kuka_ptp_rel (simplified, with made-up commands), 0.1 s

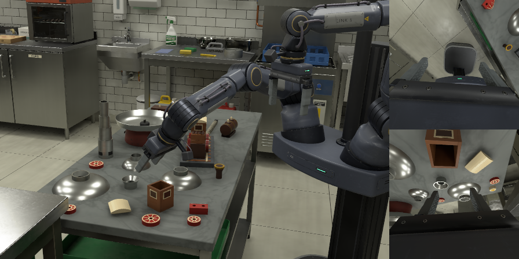R joints -18 79 -8 28 -48 79 -87, 719 -152 917, 22 -54 -81, 92 38 0, 66. L joints -24 18 2 87 -19 85 29, 429 122 1132, 0 0 -100, 0 -100 0, 110. Torso joints 516. Base. Camera 1289 960 1441, -53 -79 -31, -84 54 3

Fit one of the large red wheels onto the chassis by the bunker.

R: PTP_REL {A1 -1.51, A2 0.83, A3 -0.54, A4 2.27, A5 -2.08, A6 -5.55, A7 -1.48}
